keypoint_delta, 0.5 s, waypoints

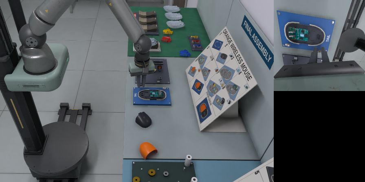R 38 800 955, 0 100 0, -97 0 -24, 12. Base. Camera 1648, 2 66 75, 100 -2 0

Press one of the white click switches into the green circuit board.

R577488453496500493503500506 B500500500
